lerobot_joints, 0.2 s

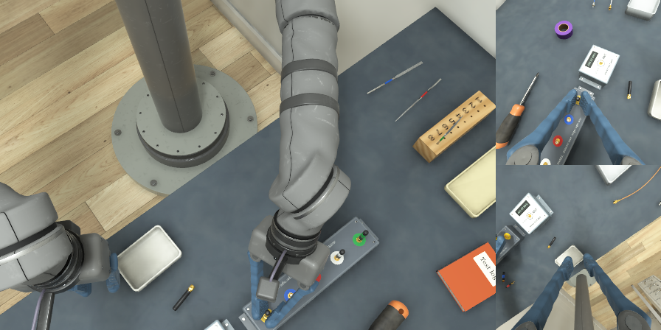R joints 66 36 -49 78 119 -141 105, 620 -305 156, 0 0 -100, -34 -94 0, 22. L joints 70 -12 -51 26 72 -66 -17, 764 -115 69, 37 -41 -84, -87 -48 -15, 6. Camera 801 -167 821, -33 18 -93, 48 88 0
{"right_j1.pos": 65.6, "right_j2.pos": 36.4, "right_j3.pos": -49.0, "right_j4.pos": 78.1, "right_j5.pos": 118.9, "right_j6.pos": -141.0, "right_j7.pos": 104.8, "right_grip.pos": 18, "left_j1.pos": 69.6, "left_j2.pos": -12.2, "left_j3.pos": -51.3, "left_j4.pos": 25.5, "left_j5.pos": 72.3, "left_j6.pos": -66.5, "left_j7.pos": -17.5, "left_grip.pos": 5}

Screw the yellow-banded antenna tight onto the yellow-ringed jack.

{"right_j1.pos": 65.6, "right_j2.pos": 36.4, "right_j3.pos": -49.0, "right_j4.pos": 78.1, "right_j5.pos": 118.9, "right_j6.pos": -141.0, "right_j7.pos": 104.9, "right_grip.pos": 17, "left_j1.pos": 69.5, "left_j2.pos": -11.8, "left_j3.pos": -49.5, "left_j4.pos": 24.3, "left_j5.pos": 75.2, "left_j6.pos": -65.9, "left_j7.pos": -33.2, "left_grip.pos": 18}
